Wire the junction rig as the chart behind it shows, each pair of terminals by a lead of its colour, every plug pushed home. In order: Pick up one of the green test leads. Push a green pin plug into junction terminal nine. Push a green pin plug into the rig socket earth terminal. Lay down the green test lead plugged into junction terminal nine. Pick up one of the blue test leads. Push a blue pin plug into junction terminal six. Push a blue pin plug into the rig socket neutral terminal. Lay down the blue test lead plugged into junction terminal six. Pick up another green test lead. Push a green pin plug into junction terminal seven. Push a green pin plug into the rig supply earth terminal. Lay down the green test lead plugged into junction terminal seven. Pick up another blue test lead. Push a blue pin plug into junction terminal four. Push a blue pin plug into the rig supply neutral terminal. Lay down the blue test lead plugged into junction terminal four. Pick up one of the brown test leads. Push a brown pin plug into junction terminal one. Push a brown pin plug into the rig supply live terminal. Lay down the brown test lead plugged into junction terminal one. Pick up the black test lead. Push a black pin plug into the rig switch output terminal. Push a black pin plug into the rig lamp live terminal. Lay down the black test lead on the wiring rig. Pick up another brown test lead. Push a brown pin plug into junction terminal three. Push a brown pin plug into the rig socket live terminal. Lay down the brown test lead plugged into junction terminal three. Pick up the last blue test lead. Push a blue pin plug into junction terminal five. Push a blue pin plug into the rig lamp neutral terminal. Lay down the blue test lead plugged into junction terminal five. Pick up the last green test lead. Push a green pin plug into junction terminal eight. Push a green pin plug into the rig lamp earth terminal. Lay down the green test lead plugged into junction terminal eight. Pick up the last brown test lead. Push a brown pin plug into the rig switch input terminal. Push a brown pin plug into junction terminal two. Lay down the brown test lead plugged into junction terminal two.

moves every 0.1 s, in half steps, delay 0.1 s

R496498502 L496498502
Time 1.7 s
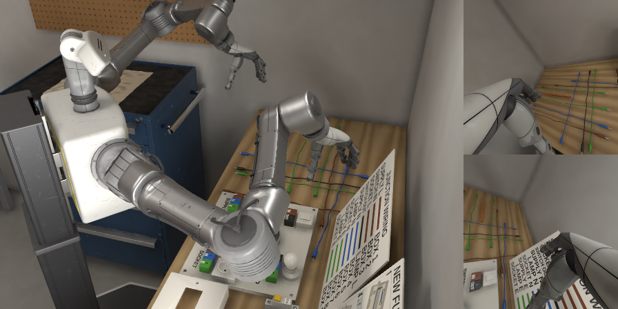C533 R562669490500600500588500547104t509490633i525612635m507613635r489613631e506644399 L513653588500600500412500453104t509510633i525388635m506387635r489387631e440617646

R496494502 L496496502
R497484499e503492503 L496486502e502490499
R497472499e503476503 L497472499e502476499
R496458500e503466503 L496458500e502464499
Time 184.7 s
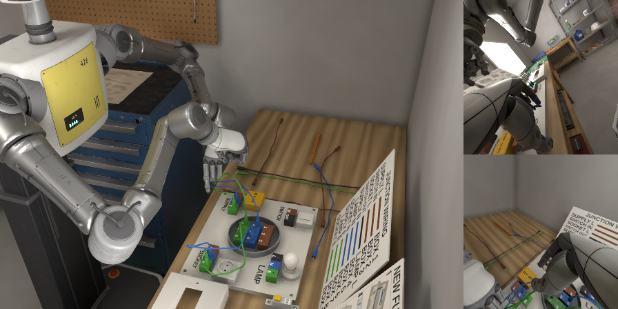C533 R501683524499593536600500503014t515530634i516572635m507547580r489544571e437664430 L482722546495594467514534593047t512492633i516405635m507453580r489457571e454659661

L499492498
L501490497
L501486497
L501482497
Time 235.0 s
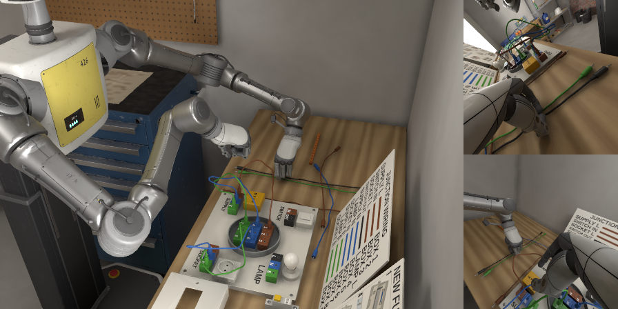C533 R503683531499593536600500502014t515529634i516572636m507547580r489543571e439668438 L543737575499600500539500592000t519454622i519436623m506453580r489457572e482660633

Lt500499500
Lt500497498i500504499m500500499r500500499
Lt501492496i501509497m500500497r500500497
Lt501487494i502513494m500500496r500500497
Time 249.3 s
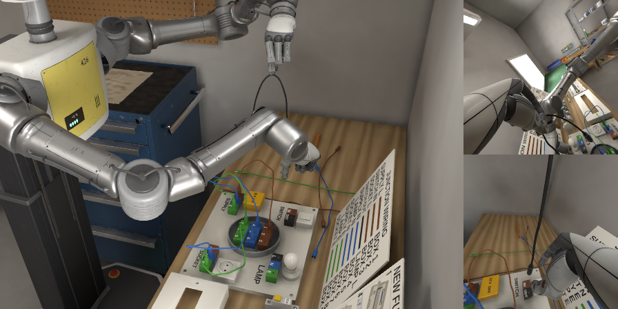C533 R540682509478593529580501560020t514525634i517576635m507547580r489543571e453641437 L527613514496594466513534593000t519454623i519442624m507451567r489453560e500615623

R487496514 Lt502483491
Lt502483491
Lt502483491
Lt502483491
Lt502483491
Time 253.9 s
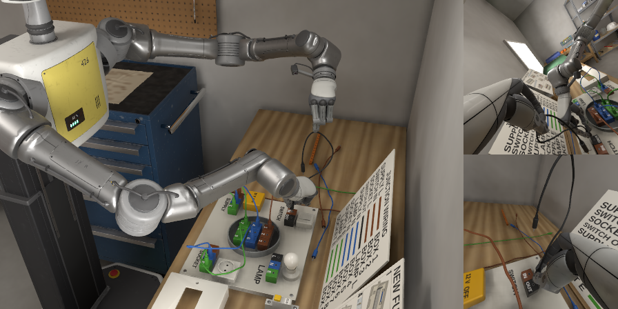C533 R544713510487594532590498544000t517539633i518560636m507548567r489547560e448658444 L559662525496594466513534593000t519454623i519442624m507451567r489453560e499637617

Rt505537482 Lt502483491
Rt505537482 Lt502483491
Rt505537482 Lt502483491
Rt505537482 Lt502483491
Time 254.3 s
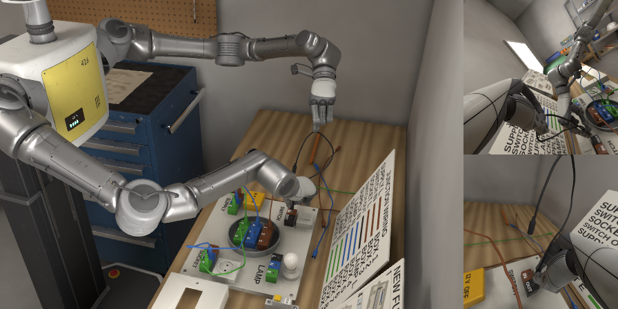C533 R544713510487594532590498544000t517539634i518560636m507548567r489547560e448658444 L559662525496594466513534593000t519454623i519442624m507451567r489453560e499637617

Rt505537481i508461477 Lt502483491
R495500498501500497500t505537481 Lt502483491
R494508496504500494500t505537481 Lt502483491
R494516496503500492500t505537482 Lt502483491
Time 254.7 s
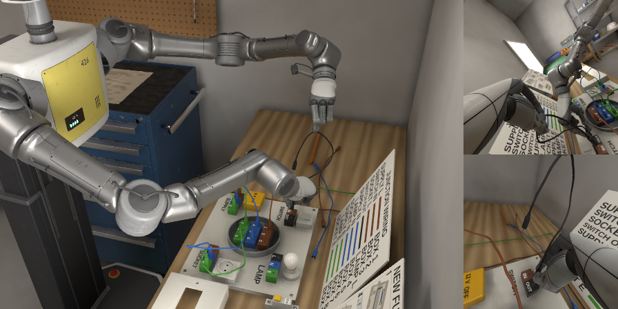C533 R544714510488594533590496544000t517539634i518560636m507548567r489547560e447659443 L559662525496594466513534593000t519454623i519442624m507451567r489453560e499637617

R495520498t505537482 Lt502483491
R496520500502500499500t505537481 Lt502483491
R497516499t505537481 Lt502483491
R496512500t505537481 Lt502483491
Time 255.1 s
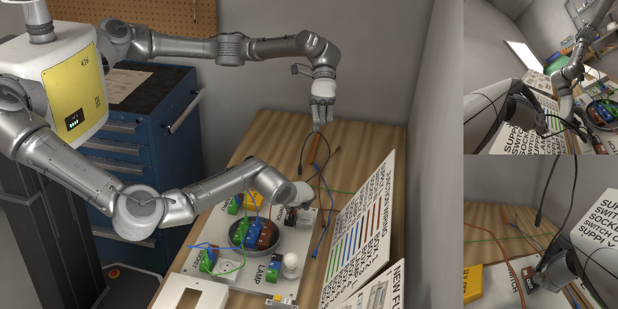C533 R544718510490593534590493544000t517539634i518560636m507548567r489547560e446662444 L559662525496594466513534593000t519454623i519442624m507451567r489453560e499637617

R495510498t505537481 Lt502483491
R497508497t505537481 Lt502483491
Rt505537482 Lt502483491
Rt504537482i508460477 Lt502483491
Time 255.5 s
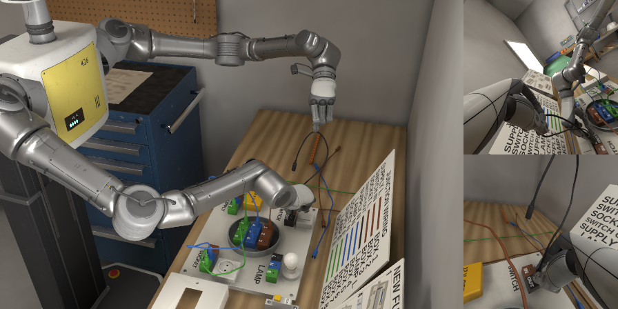C533 R544720510490593534590493544000t517539633i518560636m507548567r489547560e446662445 L559662525496594466513534593000t519454623i519442624m507451567r489453560e499637617

Rt504537482 Lt502483491
R496504500t504537482 Lt502483491
Rt504536482 Lt502483491
R495506498t505538480i509456473 Lt502483491
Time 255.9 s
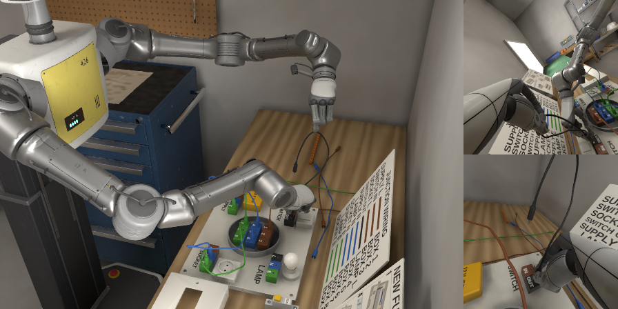C533 R544720510490593534590493544000t517540633i518561636m507548567r489547560e446662445 L559662525496594466513534593000t519454623i519442624m507451567r489453560e500637617

R495512498t505538480 Lt502483491
R494518496t505538480 Lt502483491
R492520497t505538480 Lt502483491
R492526497t505538480i510455472 Lt502483491
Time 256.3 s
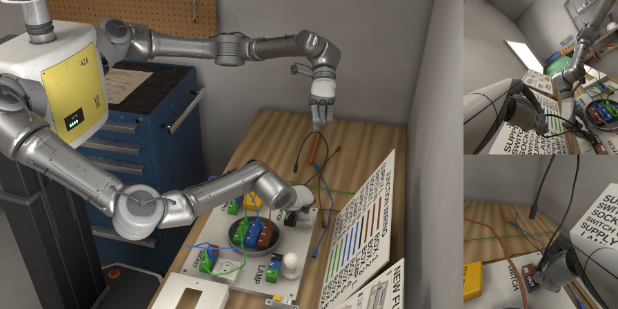C533 R544721510491593535590493544000t517540633i518561636m507548567r489547560e446663445 L559662525496594466513534593000t519454623i519442624m507451567r489453560e500637617

R494530496t505538480 Lt502483491
R494530496t505539479i509456473 Lt502483491
R495522498t505538479 Lt502483491
Rt505539479 Lt502483491
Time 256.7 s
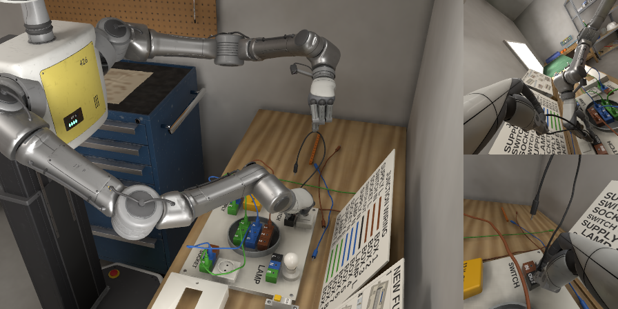C533 R543723510491593535590492544000t517541633i517561636m507548567r489547560e446664446 L559662525496594466513534593000t519454623i519442624m507451567r489453560e500637617

Rt505538479 Lt502483491
Rt505538479 Lt502483491
R495514498t504532484i508462479 Lt502483491
R497506499t503525490i506469485r500500499 Lt502483491
R498500501t501517494i504476490 Lt502483491
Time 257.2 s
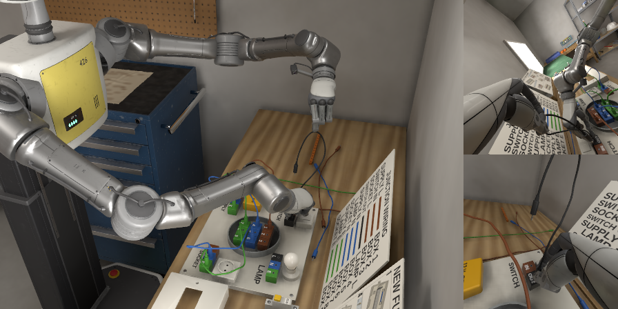C533 R543723510491593535590493544000t517540633i517561636m507548567r489547560e446663446 L559662525496594466513534593000t519454623i519442624m507451567r489453560e500637617

R498498501t501513496i503482494 Lt502483491
R498496501t501511497i502486495 Lt502483491
R497494499t501510497i501488496r500500501 Lt502483491
R496494500t501509498i502490497 Lt502483491
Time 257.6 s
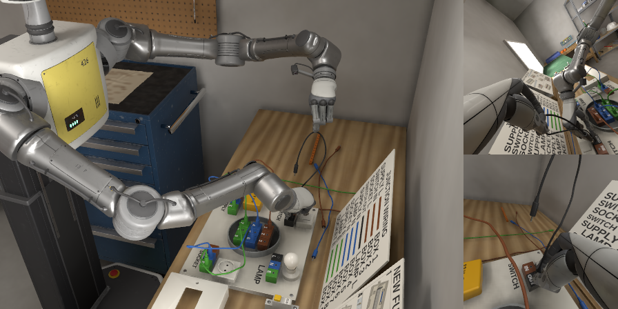C533 R544722510490593534590493544001t516537634i517560636m507548567r489547559e446663446 L559662525496594466513534593000t519454623i519442624m507451567r489453560e500637617

Rt501508498i501492498m500500501 Lt502483491
Rt501507498i501492498m500500502r500499502 Lt502483491
R497494499i501493498m500499503 Lt502483491
Rt501506499m500499503r500499503e505490502 Lt502483491
Rm500499503 Lt502483491
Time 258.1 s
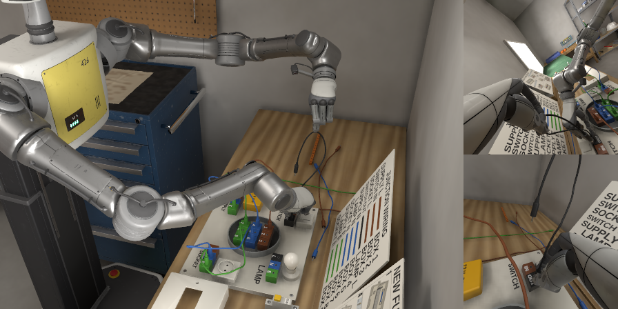C533 R544722510490593534590493544001t516537634i517560637m507548570r489546562e446663446 L559662525496594466513534593000t519454623i519442624m507451567r489453560e499637617

Ri501494498r500499502 Lt502483491
Rt501506498m500500502r500499502 Lt502483491
Lt502483491
Lt502483491
Rm500500501r500500501 Lt502483491
R497494499 Lt502483491
Lt502483491
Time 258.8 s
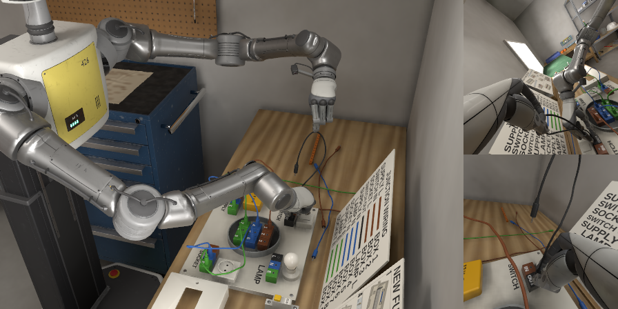C533 R544722510490593534590493544001t516536635i517560636m507547574r489545566e446662445 L559662525496594466513534593000t519454623i519442624m507451567r489453560e499637617

Lt502483491
Lt502483491
Rt501505499i501496499 Lt502483491
Rt500502500i500499500 Lt502483491
R497492497t500499500i500501500 Lt502483491
R499484492 Lt502483491
R503472486i500501500 Lt502483491
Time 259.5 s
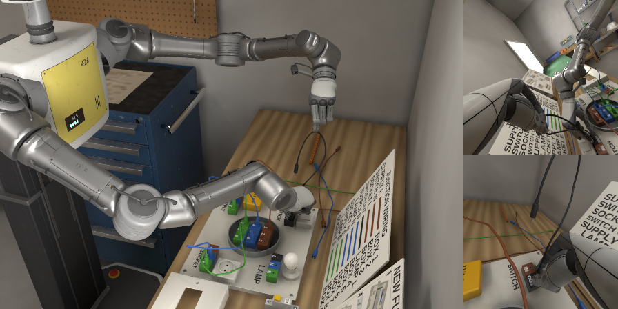C533 R544721510490593534590493544003t516535635i517561637m507547574r489545566e446662445 L559662525496594466513534593000t519454623i519442624m507451567r489453560e499637617

R505448476500504500500t500499500i500501500 L492498492t502483491
R504426468499506503500t499497500i499505500m500500502r500499502 L487498484t502483491
R496416460499508503500t499494500i499508499r500499504 L479496470t502483491
R486412458500510504500t499493499i499509499m500500502r500499504 L469496457t502483491
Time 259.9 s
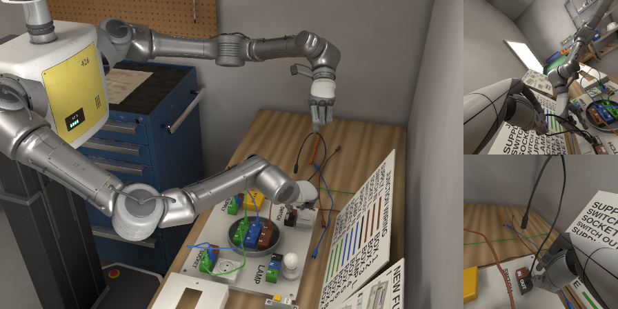C533 R545710504491594534591494541006t516533635i517564636m507547575r489544567e447656438 L558662523495594466513534593000t519454623i519442624m507451567r489453560e500637617

R472420449500512504500m499500502r500500503 L459496439t502483491
R460434441499512507500t500499500m499500502 L452498429t502483491
R453454440499512507500t500501500m500500502e469480437 L452498427t502483491e509504470
R453466446500510504500t500502500m500500502 L454498433t502483491
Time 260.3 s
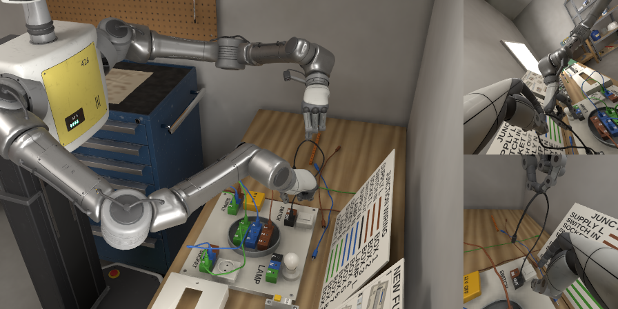C533 R540694494491594534594498533015t515528634i516571636m507547578r489544571e441652424 L550662510495594466513534593000t519454623i519442624m507451567r489453560e500639613

R464480461500506504500m500500502 L461496445t502483491
R477488477 L469496457t502483491
R489494489501502502500 L479498472t502483491
R495498498 L487500484t502483491
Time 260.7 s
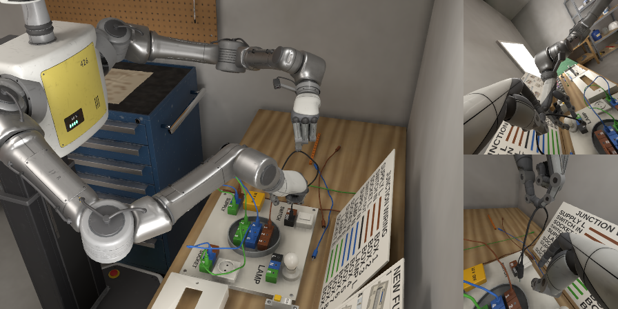C533 R534691486490593534596500529014t515529634i516572636m507547580r489544571e436651418 L543662500496594466513534593000t519454623i519442624m507451567r489453560e501640609

L492498492t502483491
Lt502483491
Lt502483491
Lt502483491
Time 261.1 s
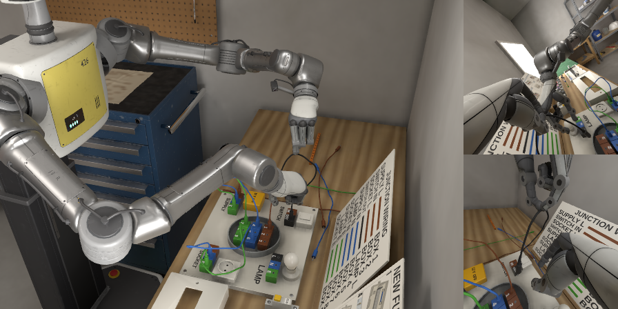C533 R533691486490593535596500528014t515529634i516572636m507547580r489544571e436651418 L542662498496594466513534593000t519454623i519442624m507451567r489453560e501640608

Lt502483491
Lt502483491
Lt502483491
R498500501 L498498501t502483491
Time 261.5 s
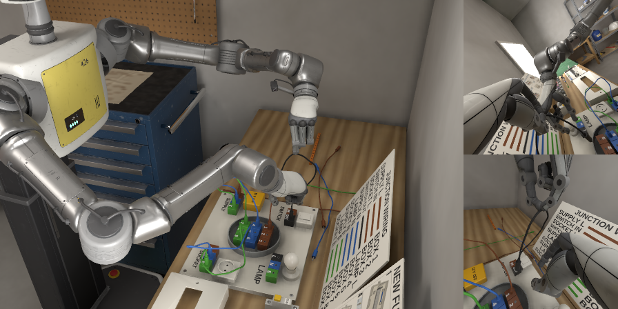C533 R533691486490593535596500528014t515529634i516572636m507547580r489544571e436651418 L542662498496594466513534593000t519454623i519442624m507451567r489453560e501640609

Lt502483491
Lt502483491
Lt502483491
Lt502483491
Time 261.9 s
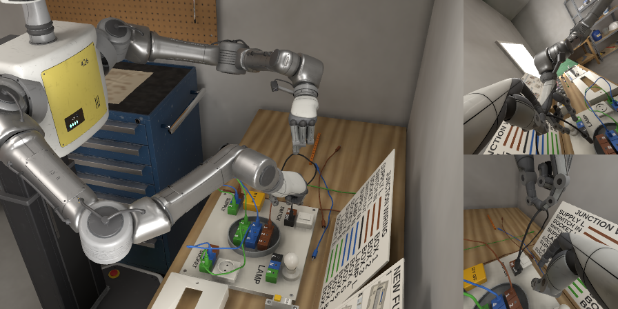C533 R534691487490593535596500528014t515529634i516572636m507547580r489544571e436651418 L542662498496594466513534593000t519454623i519442624m507451567r489453560e501640609

Lt502483491
Lt502483491
Lt502483491
R495498509501498502500t499496500i500503500 Lt502483491
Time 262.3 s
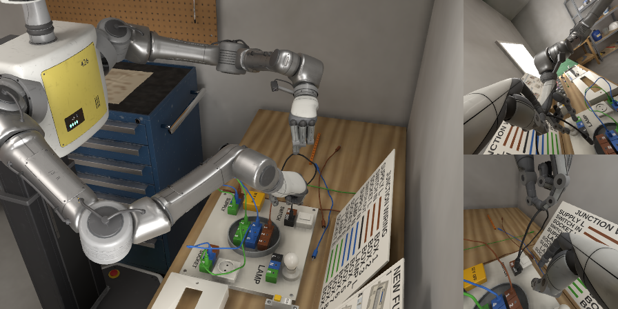C533 R534691487490593535596500528014t515529634i516572636m507547580r489544571e436651418 L542662498496594466513534593000t519454623i519442624m507451567r489453560e501640609

R493500525501498508500i500504500 Lt502483491
R492500543501500513500 Lt502483491
R489500557501500513500t500498500 Lt502483491
R488498553501500508500 Lt502483491
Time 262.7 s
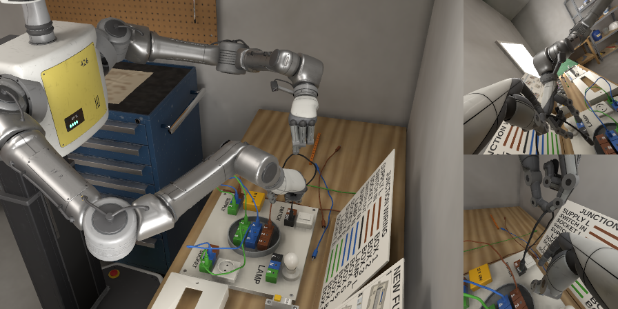C533 R532691493484592536596505529020t514526634i516576636m507547580r489544571e440651423 L542662498496594466513534593000t519454623i519442624m507451567r489453560e501640609

R488498538 Lt502483491
R491498519 Lt502483491
Lt502483491
Lt502483491
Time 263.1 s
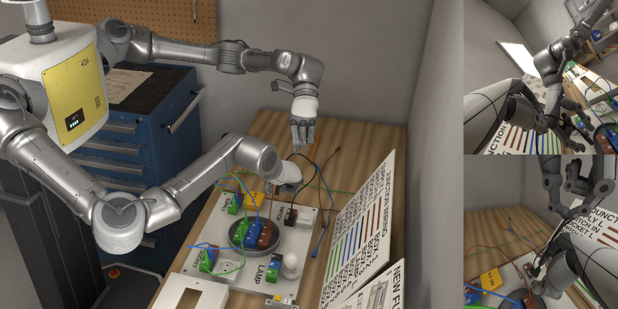C533 R531691500482592536596508529020t514525634i516576636m507547580r489544571e441651425 L542662498496594466513534593000t519454623i519442624m507451567r489453560e501640609

Lt502483491
Lt502483491
R498498501502500499500t501504500i500496500 Lt502483491
R501498502506500498500t501505500i500494500 Lt502483491
R501498502506500498500t501505500i500494500 Lt502483491
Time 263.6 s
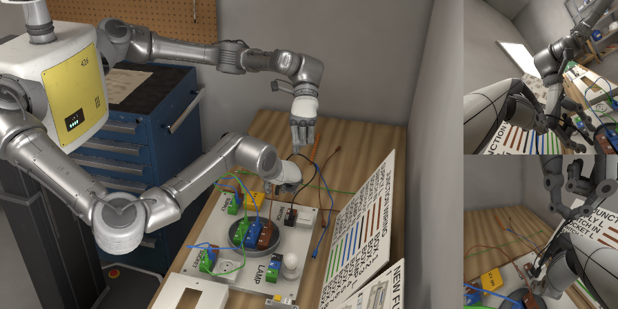C533 R531691500482591537596507529018t515527634i516574636m507547580r489544571e441652425 L542662498496594466513534593000t519454623i519442624m507451567r489453560e501640609

Rt501504500i500494500 Lt502483491
Rt500503500i500494500 Lt502483491
Rt500503500i500494500 Lt502483491
Rt501503500i501494500 Lt502483491
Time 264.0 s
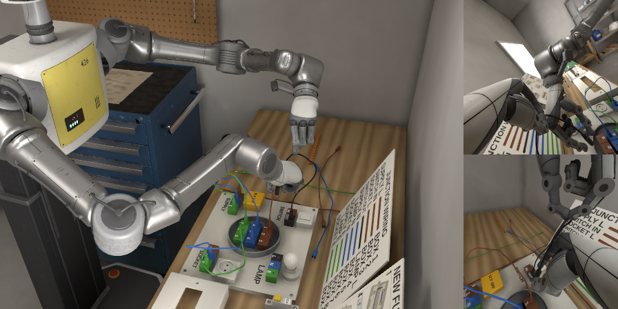C533 R531691500483591538596506529009t515532634i517566636m507547580r489544571e441652425 L542662498496594466513534593000t519454623i519442624m507451567r489453560e501640609

Rt501504500i501494500 Lt502483491
Rt501504500i501494500 Lt502483491
Rt501504500i501494499 Lt502483491
Rt500506498i501492497 Lt502483491
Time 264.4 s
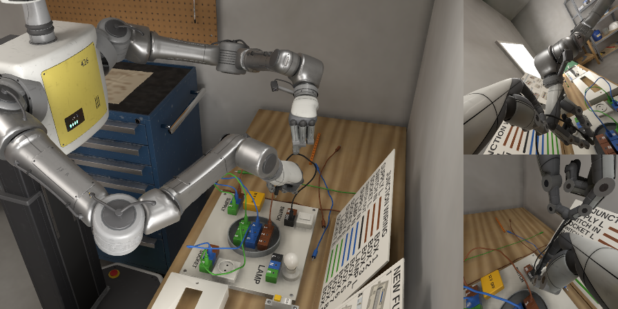C533 R531691500483591538596506529003t516535634i518560636m507547580r489544571e441652425 L542662498496594466513534593000t519454623i519442624m507451567r489453560e501640609

Rt502521492i504478490m500500497r500500498 Lt502483491
Rt504534484i506467481r500500497 Lt502483491
Rt505537482i508465479m500500497r500500497 Lt502483491
Rt505537482i508464479m500500497r500500497 Lt502483491
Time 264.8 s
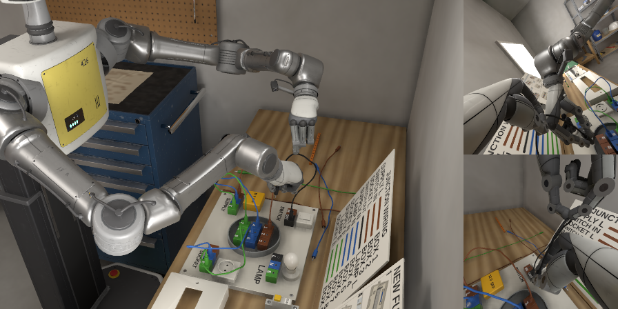C533 R531691500483591538596506529000t516537634i518558635m507547577r489544569e441652425 L542662498496594466513534593000t519454623i519442624m507451567r489453560e501640609

Rt504536483m500500497r500500497 Lt502483491
Rt504536483m500500497r500500497 Lt502483491
R496498495500504500500t504536483m500500497r500501497 L497500497t502483491
R495498489500510500500t504536483m500500497r500501497 L498504494t502483491
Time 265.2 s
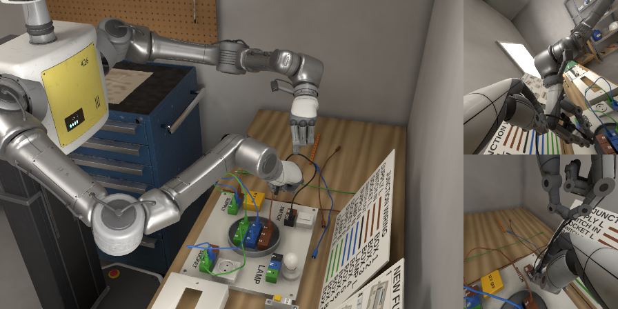C533 R531691500483591538596506529000t516537634i518558635m507548574r489544565e441652425 L542662498496594466513534593000t519454623i519442624m507451567r489453560e501640608

R495500483500520500500t504536483m500500497r500501497 L500510489t502483491
R493502475497530499500t504536483m500500497 L500516485t502483491
R493502468497536499500t504536483m500500497r500501498 L501520482t502483491
R493500468497538497500t504536482m500501497 L501520482t502483491
